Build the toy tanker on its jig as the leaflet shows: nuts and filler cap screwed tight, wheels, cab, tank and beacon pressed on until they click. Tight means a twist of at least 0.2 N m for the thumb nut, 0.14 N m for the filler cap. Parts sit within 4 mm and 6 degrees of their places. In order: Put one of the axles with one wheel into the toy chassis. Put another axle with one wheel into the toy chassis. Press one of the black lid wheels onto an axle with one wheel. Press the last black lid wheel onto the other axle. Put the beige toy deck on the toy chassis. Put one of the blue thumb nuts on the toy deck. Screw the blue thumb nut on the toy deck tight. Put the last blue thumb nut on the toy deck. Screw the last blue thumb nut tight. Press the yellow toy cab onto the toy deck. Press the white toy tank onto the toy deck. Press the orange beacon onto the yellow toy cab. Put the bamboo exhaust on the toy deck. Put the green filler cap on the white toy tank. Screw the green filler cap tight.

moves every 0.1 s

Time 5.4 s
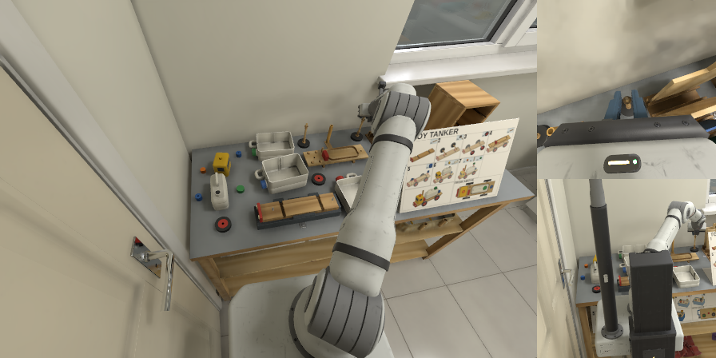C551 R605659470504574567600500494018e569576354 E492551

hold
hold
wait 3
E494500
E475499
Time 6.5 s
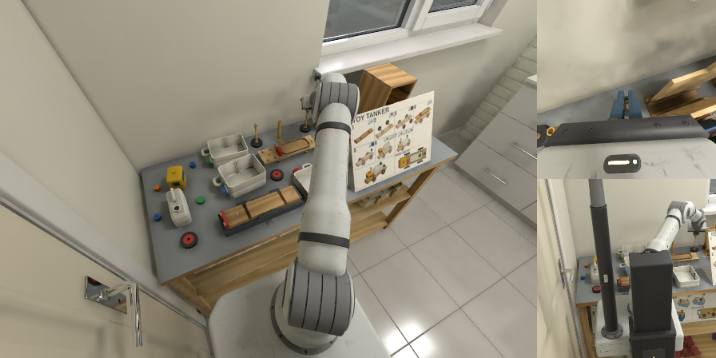C551 R543659489488574566598500519007e537576367 E478551

E349497
E343497
E347497
E360497
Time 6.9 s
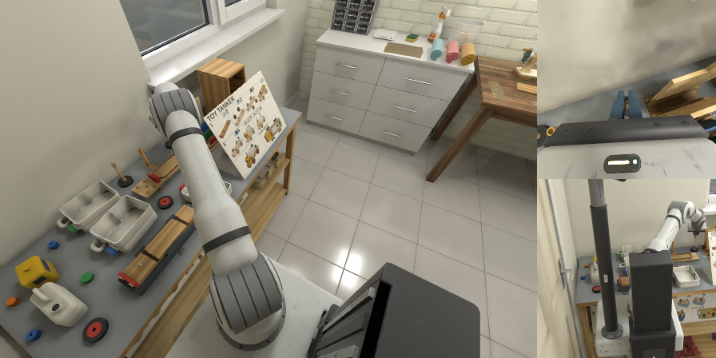C550 R378659463450574545567500574007e446576361 E441550

E381497
E409498
E442499
hold
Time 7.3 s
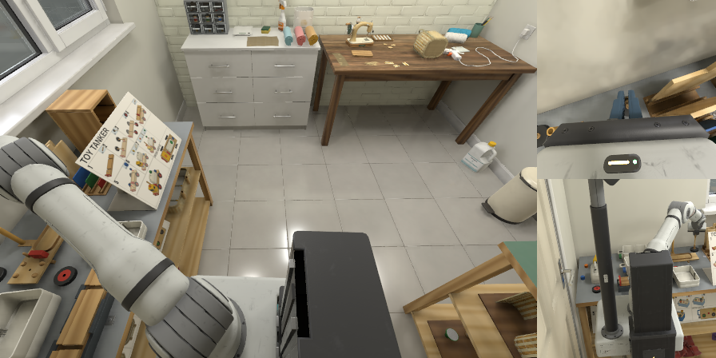C549 R276659369434574514520500598007e386577316 E410549

hold
hold
hold
hold
hold
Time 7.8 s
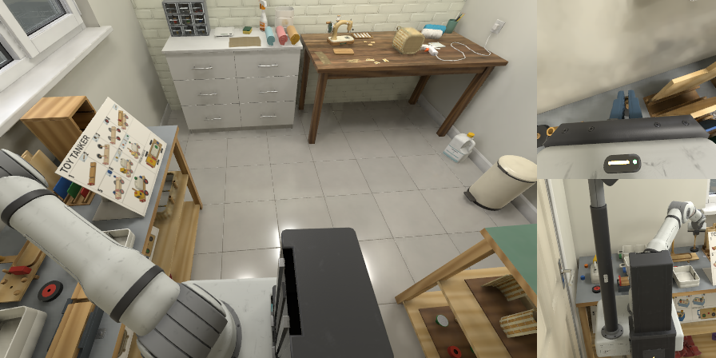C549 R271659360434574511516500599007e383577312 E408549

R501487499500500501500
R504473498500501502500
R515462494499504503500
R526459489497507503500
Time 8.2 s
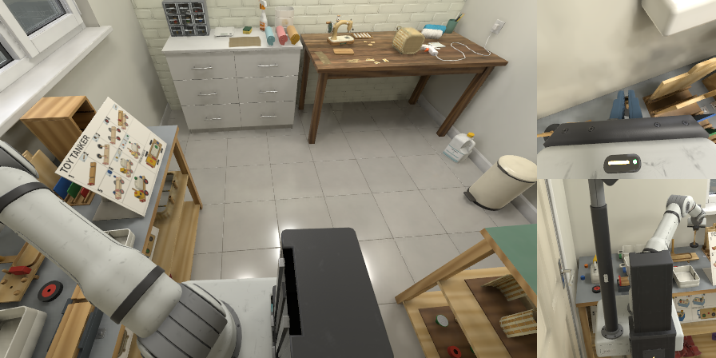C549 R275647358432572513520501598007e387568309 E408549

R534456486497510504500
R539457484497511504500
R540458483497512505500
R540458484498512505500
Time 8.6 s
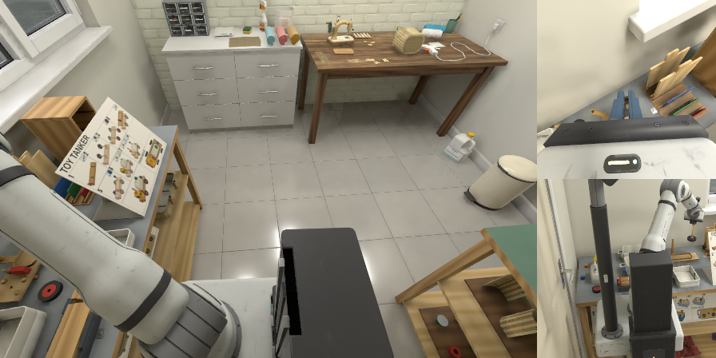C549 R289631352430568520534507594007e401544301 E408549

R542460485499512505500
R545462485500513505500
R548467487500513504500
R551473488500513503500
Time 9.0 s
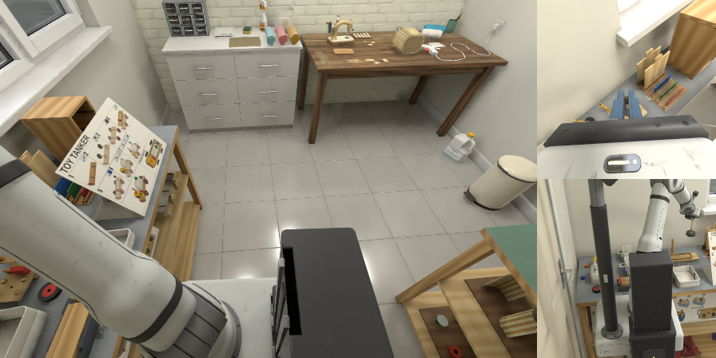C549 R311612345430562535552511585007e419528289 E408549

R555480491499514502500
R558487493499514501500
R560495495499514500500
R561501496498514499500
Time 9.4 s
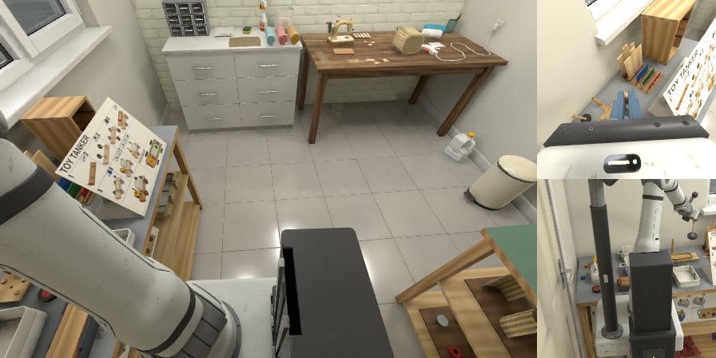C549 R336607342437562548568514572007e438518279 E408549

R562505498498514498500
R563508499498514497500
R563509499498515496500
R563509499498515496500
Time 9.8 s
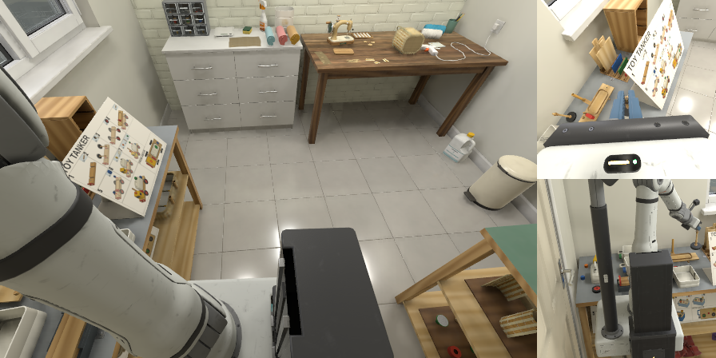C549 R364610342451565558582512556007e453515271 E408549

R562509500498516497500
R561509501498517497500
R558511503498518496500
R552513506497518495500
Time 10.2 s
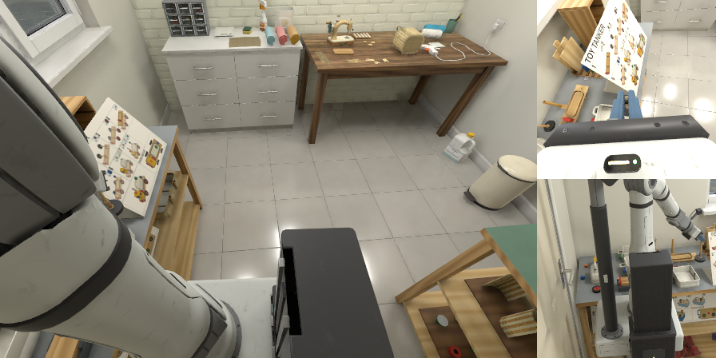C549 R389614343470569566594510533007e465514264 E408549

R543516509496519494500
R534517512495519493500
R522516513495517493500
R513514512496514494500
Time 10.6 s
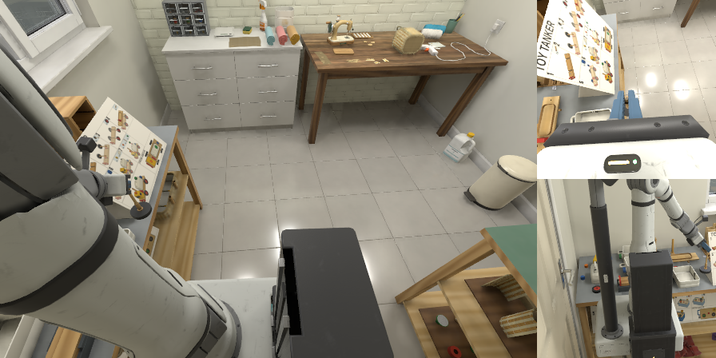C549 R402620347491575566599503510007e462514266 E408549

R506509508498508497500
R501503503499503499500
hold
hold
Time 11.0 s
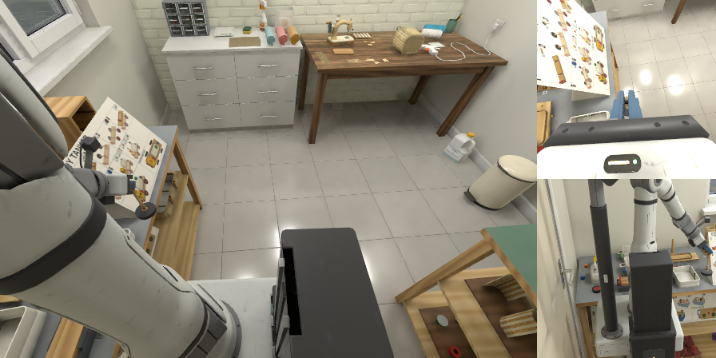C549 R403622349498576564600500502007e458514269 E408549

hold
hold
B500500501
B499500505
B498500511
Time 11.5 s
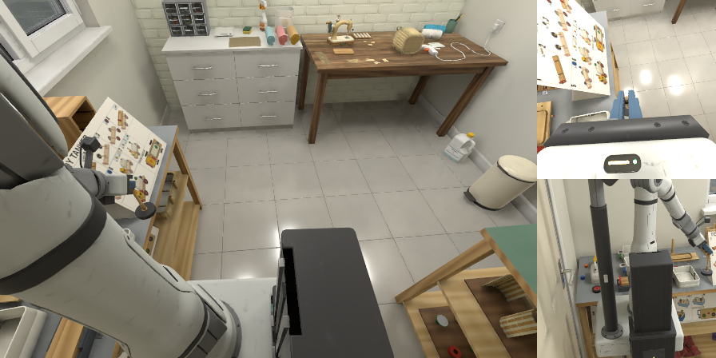C549 R403622349498576564600500502007e458514269 E408549

B496500519
B495500526
B494500534
B493500541
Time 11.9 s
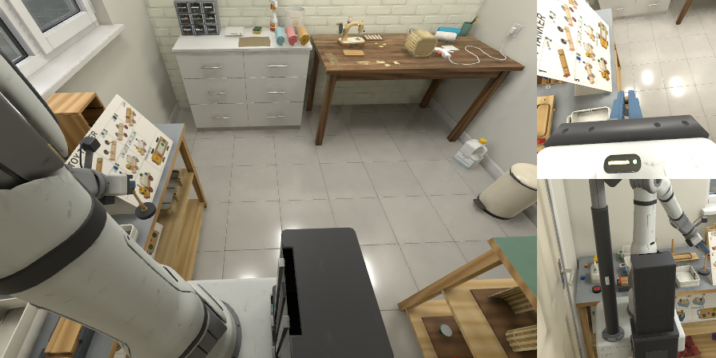C549 R403622349498576564600500502007e458514269 E408549

B492500549
R500500499 B492500557
R499500499 B490499564
B489499570
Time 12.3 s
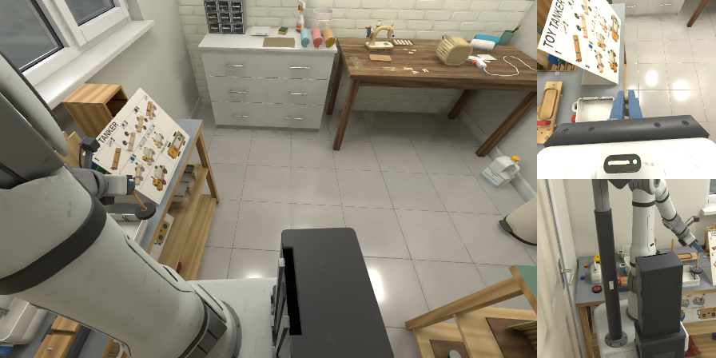C549 R403622349498576564600500502007e457514270 E408549

B488499576
B487499584
R499500499 B485498590
B485499594
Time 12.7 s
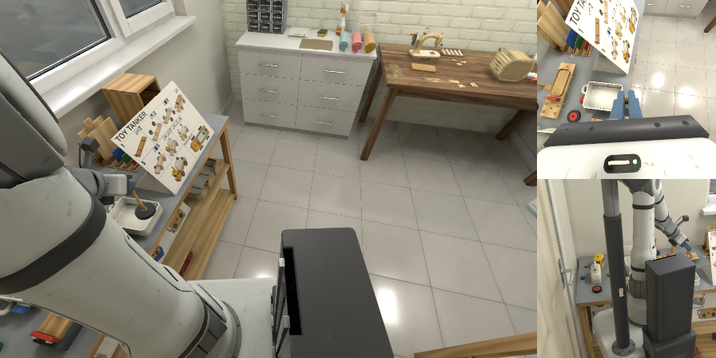C549 R403622348498577564600500502007e456514269 E408549

R499500499500499500500 B486500599
B484497603
B482496606
B484500605
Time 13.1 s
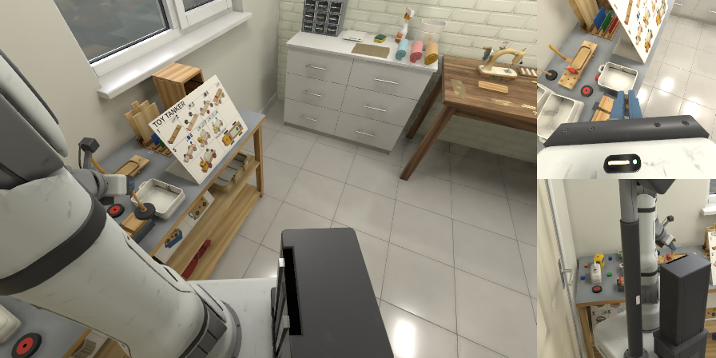C549 R402623348497577564600500503007e457514269 E408549

B482497608
B480495610
B482499610
B481498615
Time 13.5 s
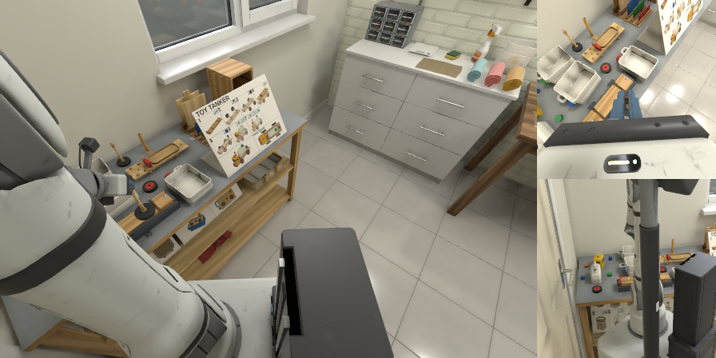C549 R403622348498577564600500503007e458514269 E408549

B478493612
B480498608
B482500610
B477494605
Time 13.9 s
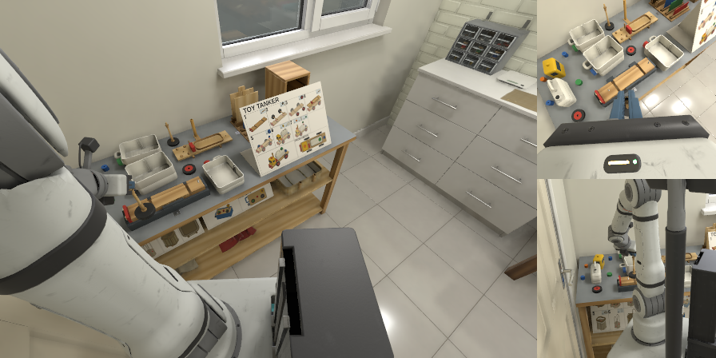C549 R404622349499576565600499503007e459514272 E408549

B480497599
B483502596
B482497599
B481494597
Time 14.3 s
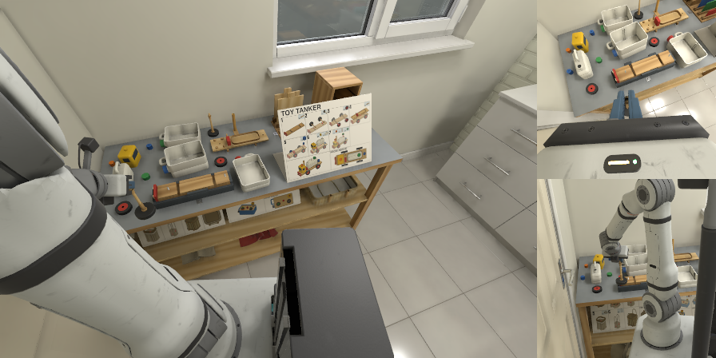C549 R403622349499576565600499503007e459514271 E408549

B484500591
B483498594
B483494591
B486499587
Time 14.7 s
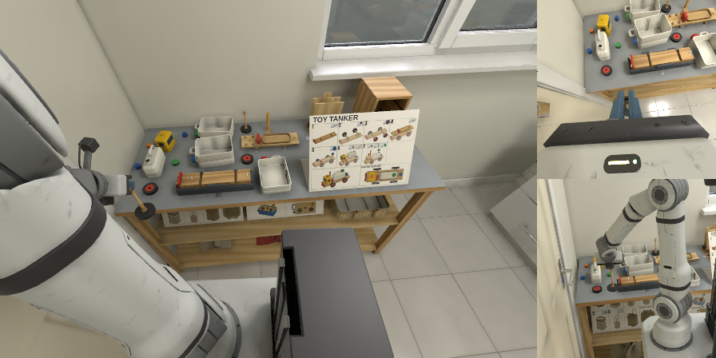C550 R402622348498577564600500503007e456514267 E408549

B486498588
R500499499 B484493579
B487497574
B487498572
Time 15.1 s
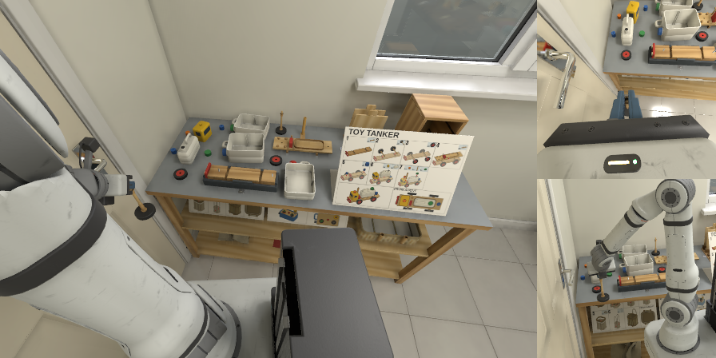C549 R403622349498576565600500503007e458514271 E408549

B485494564
B487496556
B490499553
B490496549
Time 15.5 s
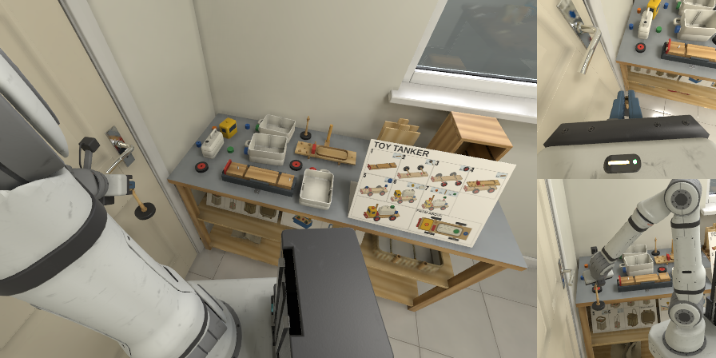C549 R403622349498576565600500503007e459514271 E408549

R504501505 B492496545
B494498541
B495496537
B496496532
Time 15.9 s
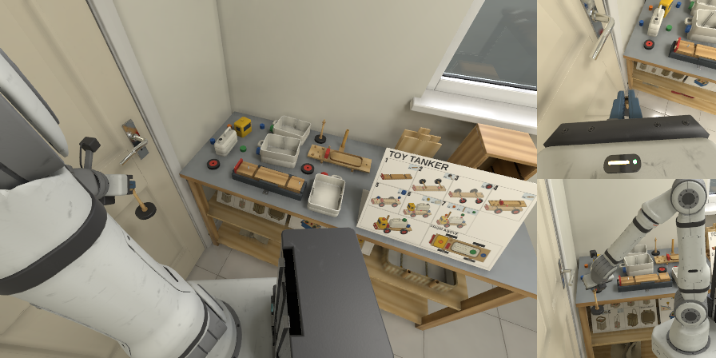C549 R403622349498576564600500503007e457514269 E408549

B497496526
B497496521
R500500500500501500500 B497496516
B497496508
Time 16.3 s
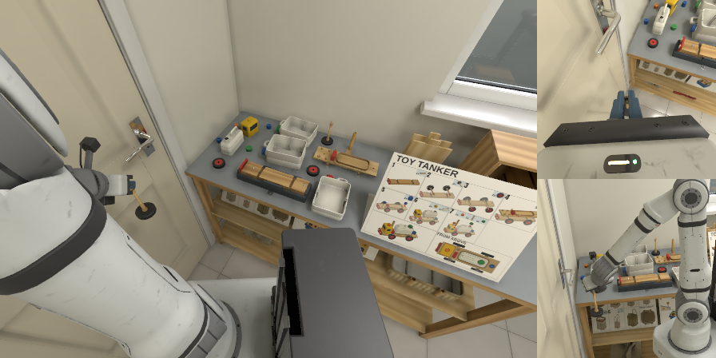C549 R403622349498576564600500503007e457514269 E408549

B492496496
B484496480
R503499502 B475497460
R502499501 B468499436
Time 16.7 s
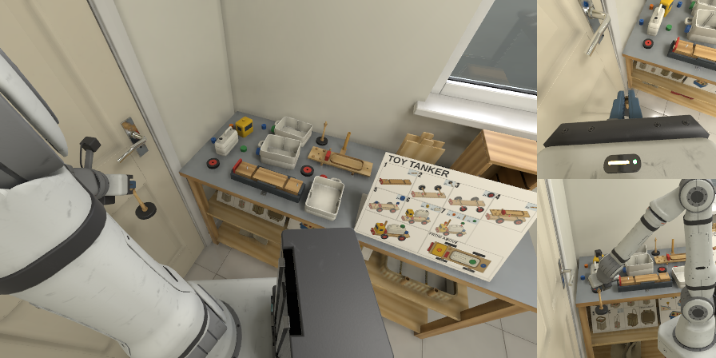C549 R403622349498576564600500502007e456514269 E408549

R501500501 B461500414
R502500501 B456502399
B452503387
B449505378
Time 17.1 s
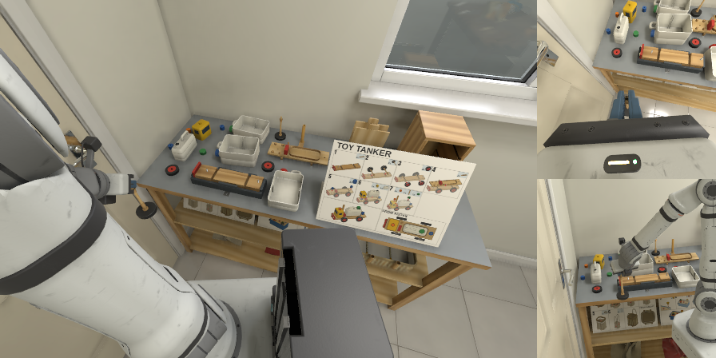C549 R404622349498576564600500502007e458514269 E408549

R501500501 B447507376
B448508377
R501499499 B452507381
B455511392
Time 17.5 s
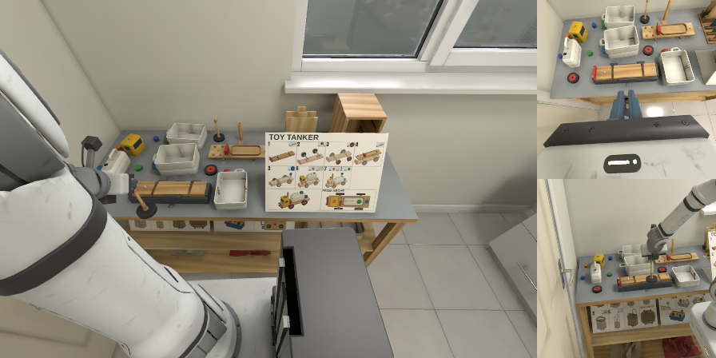C550 R404623349499577564600500502007e457514267 E408549

B457515413
R503496495 B467509437
R494503503 B476509458
R496502501 B483514488
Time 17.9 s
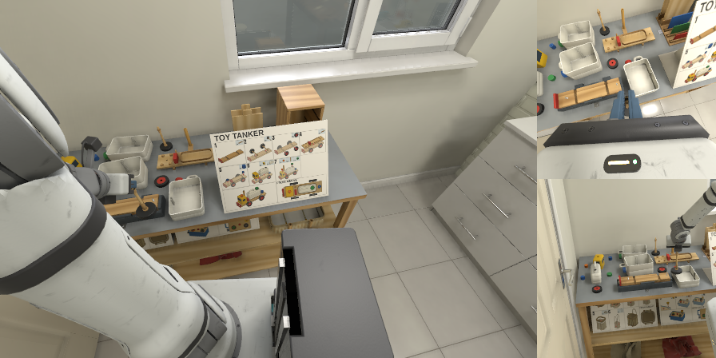C549 R404623349499577564600500502007e457514268 E408549

R502496493 B493514500
hold
hold
hold
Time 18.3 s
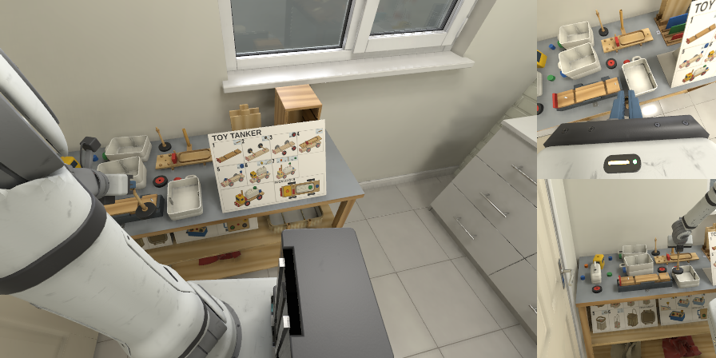C549 R403622349499576564600500502007e458514269 E408549

hold
hold
hold
hold
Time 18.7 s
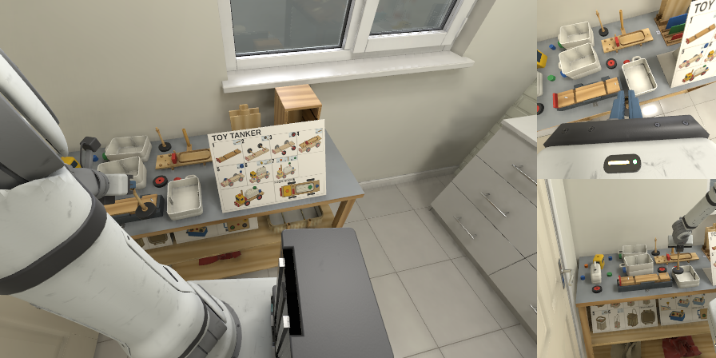C549 R403622349498576564600500502007e458514269 E408549

hold
hold
B500500500 E501500
E514497
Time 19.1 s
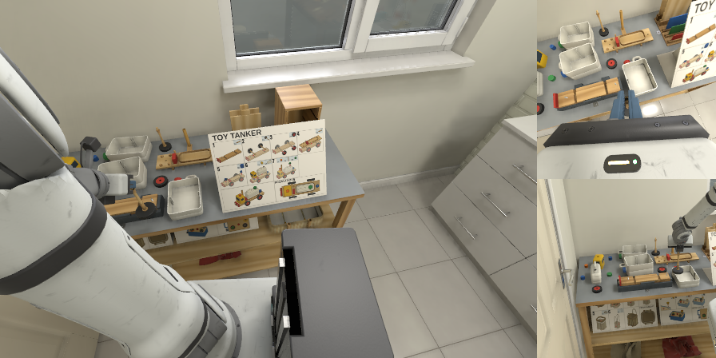C549 R404622349498576564600500502007e458514269 E408549

E541490
E575481
E603474
E617471
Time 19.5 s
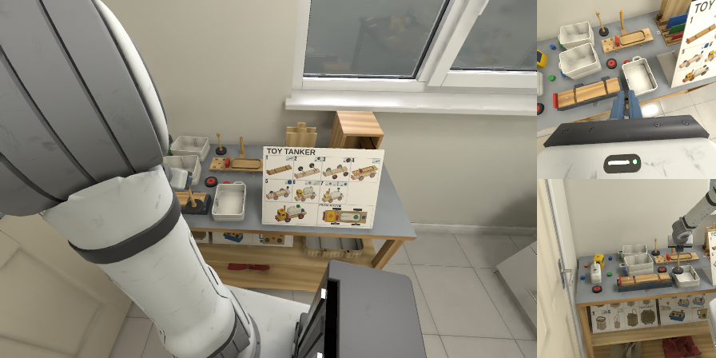C545 R447624372519576562595500470007e473516279 E427544

E613473
E591478
E557486
hold
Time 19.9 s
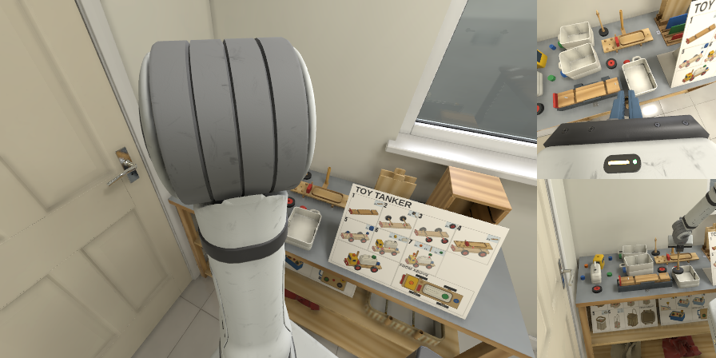C539 R503626380540576550578500437007e494518284 E448539

hold
hold
hold
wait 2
R499503502497494496500
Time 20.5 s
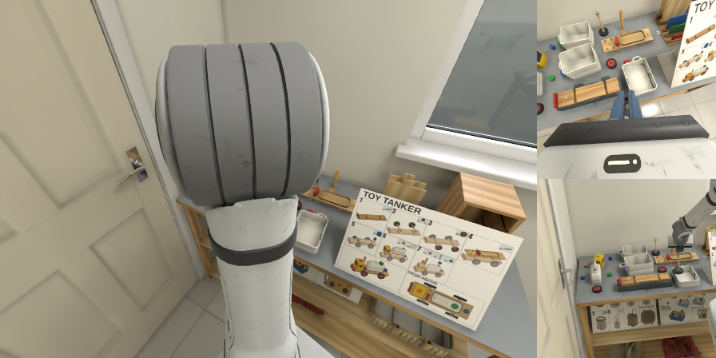C539 R506626380541576550577500436007e495518284 E449539

R498507503493487490500
R497510505490481486500
R497512506488477483500
R497514507486475481500
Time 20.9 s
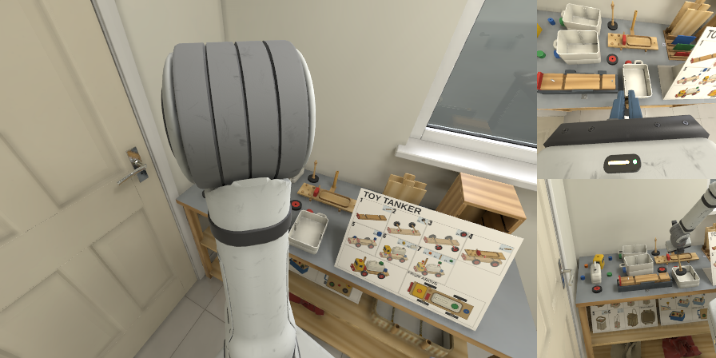C539 R505630382543575550587480455007e493519291 E449539

R496514508485474480500
R496514508485473479500
R496514507485473480500
R496515507485473480500
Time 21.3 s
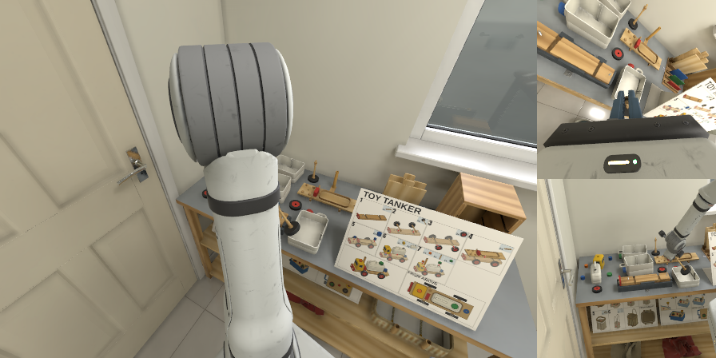C539 R504636385546573551585447499007e490521300 E449539

R496515508485473480500
R495515508485473480500
R495515508485473480500
R495515508486473480500
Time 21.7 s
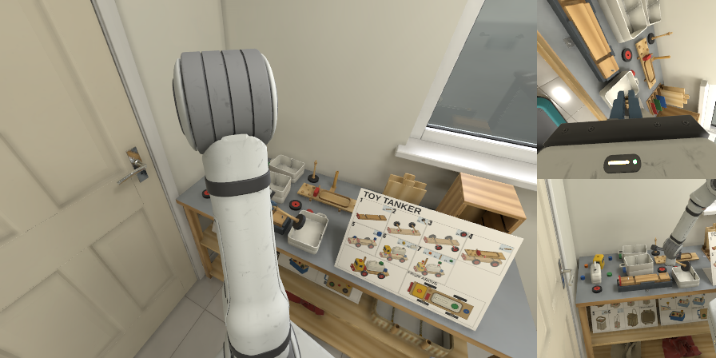C539 R502644389546570554551429548007e487524310 E449539

R495515508486473479500
R495515508485473479500
R495515508485473480500
R495516508486473480500
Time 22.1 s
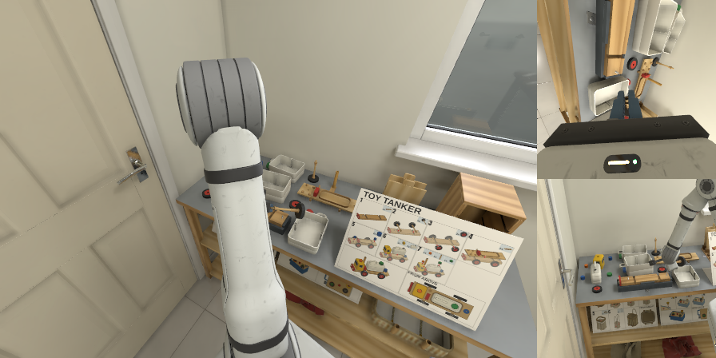C539 R499650393545568558502434575007e484527319 E449539

R495516508487473479500
R495516509487473479500
R495516509487473479500
R495516508487474480500
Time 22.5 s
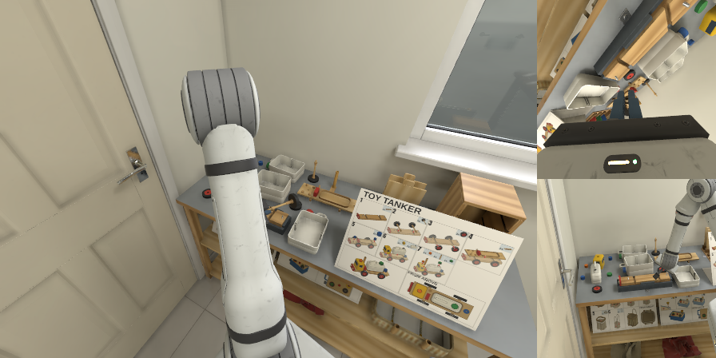C539 R497658397541566563452457576007e482532328 E449539

R495516507488475481500
R495515506490477483500
R496515506491480485500
R496515505492484487500
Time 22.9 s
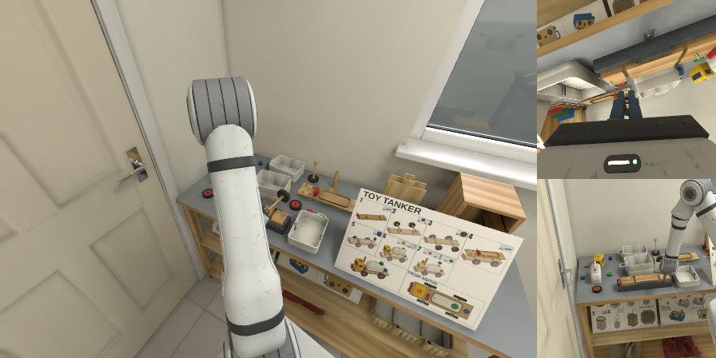C539 R495665399536566566420486558007e481537335 E449539

R497515504494487490500
R498514502496492494500
R499512501497496497500
R500508500
